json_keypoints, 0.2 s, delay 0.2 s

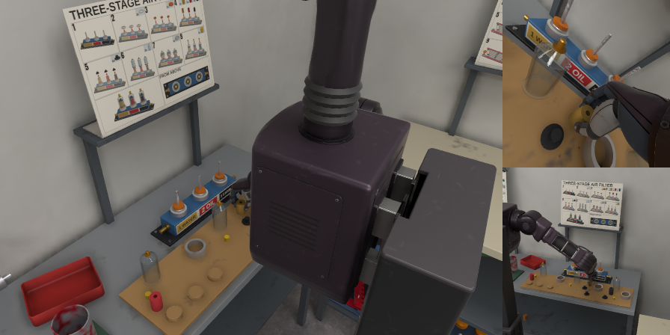R 418 -378 43, 0 0 -100, 99 -12 -1, 21, tips 13 21 104, 20 55 105, 5 55 105, -8 34 53, -17 33 48. Base. Camera -91 410 852, 42 -70 -58, -85 -53 2
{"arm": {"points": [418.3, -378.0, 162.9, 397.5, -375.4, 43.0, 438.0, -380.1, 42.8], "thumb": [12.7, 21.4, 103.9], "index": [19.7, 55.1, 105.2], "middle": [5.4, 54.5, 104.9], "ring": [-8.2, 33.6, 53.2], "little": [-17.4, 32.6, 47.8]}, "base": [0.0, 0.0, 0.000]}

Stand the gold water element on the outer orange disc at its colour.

{"arm": {"points": [435.2, -360.2, 216.5, 421.7, -358.6, 96.6, 447.7, -361.2, 96.4], "thumb": [13.4, 33.8, 100.4], "index": [18.7, 47.7, 103.3], "middle": [5.2, 47.3, 102.4], "ring": [-8.3, 33.7, 51.7], "little": [-16.6, 32.6, 46.2]}, "base": [0.1, 0.0, 0.000]}
